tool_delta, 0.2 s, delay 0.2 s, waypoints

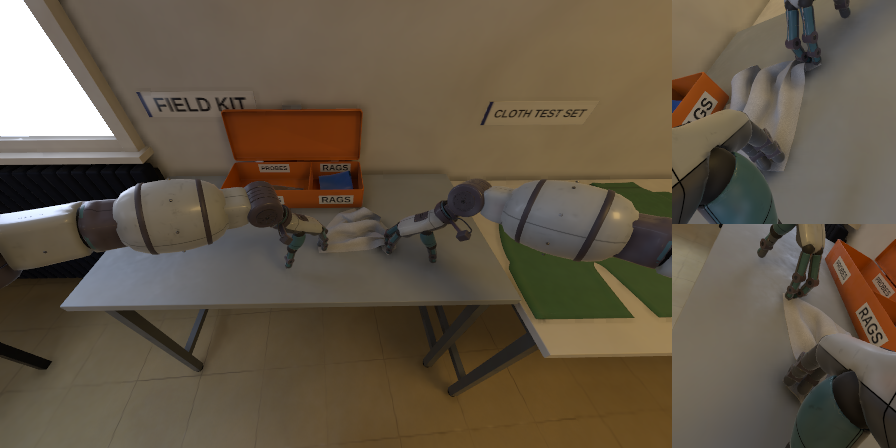R 234 599 472, 11 99 -5, -91 12 40, 110, tips 21 -8 153, 30 123 154, 5 123 154. L -92 599 469, -9 99 -9, -75 -13 -65, 109, tips 22 7 153, 30 -123 155, 6 -123 154. Base. Head 0 45. Camera 1448, 0 71 71, 100 0 0

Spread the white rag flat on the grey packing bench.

R520501504501500495499t500502500i500500500m501500501 L506531509498501500499t499499500i500500500m500503500 B500500500
